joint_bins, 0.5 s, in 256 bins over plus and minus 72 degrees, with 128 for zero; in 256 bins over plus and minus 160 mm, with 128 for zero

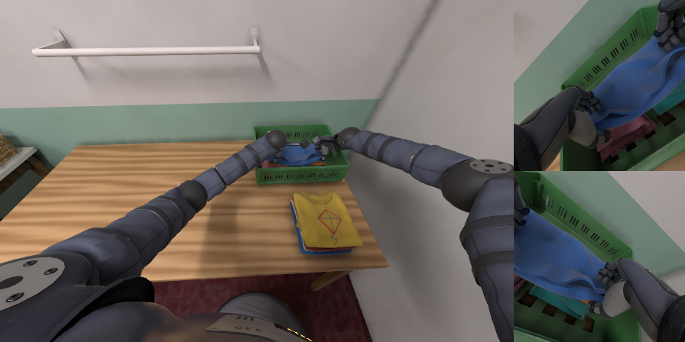R joints 87 18 -114 53 80 -31 34, 752 -121 84, 7 3 -100, 96 26 7, 43, tips 15 18 124, 21 76 125, 4 76 125, -13 77 122, -28 79 110. L joints 52 9 -49 71 10 -77 52, 692 73 81, 7 1 -100, -98 -18 -7, 44, tips 15 -17 124, 21 -76 125, 4 -77 125, -13 -77 122, -28 -79 109. Torso joints 686. Base. Head 14 48. Camera 127 19 616, 65 16 -74, 24 -97 0

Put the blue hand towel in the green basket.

129 129 128 130 129 126 128 143 128 123 128 128 132 128 128 132 128 128 132 128 128 132 128 129 128 129 129 130 125 127 142 128 132 128 128 124 128 128 124 128 128 124 128 128 124 128 128 128 128 128 128 128
